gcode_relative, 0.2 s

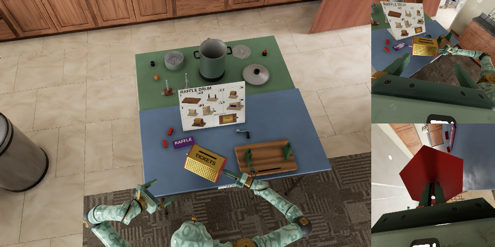R 566 -250 148, 57 82 0, 0 0 -100, 10. L 421 90 443, 50 -72 -48, -77 -63 14, 110. Base. Camera 12 -10 1758, 49 -3 -87, -13 -99 -4

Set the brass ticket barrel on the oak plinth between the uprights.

T1 G91 G1 X-4.2 Y5.7 Z17.9 A-0.2 B-0.2 C6.6 S0.0
